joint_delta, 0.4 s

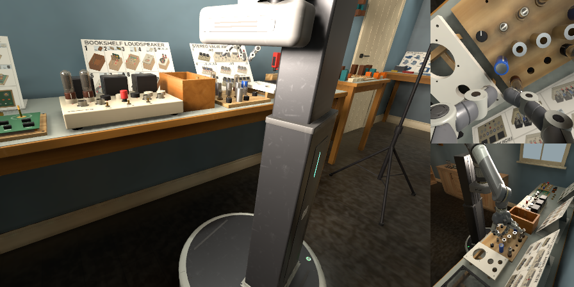R joints 75 42 29 95 -41 58 -88, 405 -476 1029, 0 0 -100, 80 60 0, 7, tips 0 -19 176, 30 124 157, 0 12 178, -30 124 158. Torso joints 885. Base. Camera -289 625 1086, 57 -71 -41, -77 -64 4

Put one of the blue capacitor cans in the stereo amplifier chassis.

R496512494501498483510517t500490500i500501500m500514500r500501499 B500500500
